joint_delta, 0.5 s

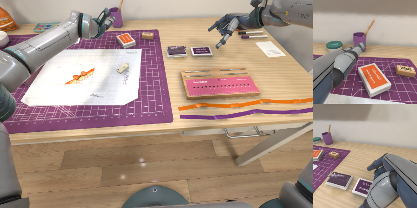R joints 140 24 -3 66 55 -60 -13, 682 -269 866, -1 64 -77, 100 3 1, 65, tips 15 -10 122, 15 104 118, 6 36 87, -9 31 79, -18 32 70. L joints 105 32 70 61 84 38 -122, 793 130 813, 28 -58 -76, -93 -36 -6, 26, tips 56 -104 75, 26 -140 93, 4 -150 96, -17 -141 93, -39 -120 82. Torso joints 544. Camera 123 -4 1191, 59 -3 -81, -6 -100 0

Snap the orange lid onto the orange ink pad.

R500500500500500500500499t500500500i500500500m500500499r500500499l500500500 L546489422574392504470500t500500499i500500500m500500500r500500500l499500498
